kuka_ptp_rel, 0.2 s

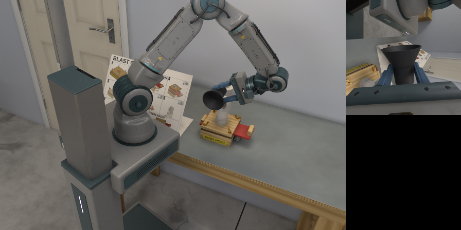R joints 25 36 -26 107 30 102 97, 347 -162 286, -28 82 -49, -13 48 87, 47. Torso joints 597. Base. Camera -551 -699 944, 61 52 -59, 66 -75 2

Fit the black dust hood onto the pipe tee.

PTP_REL {A1 0.76, A2 5.50, A3 1.04, A4 0.11, A5 1.41, A6 -4.38, A7 -2.76}
GRIP(36.8)
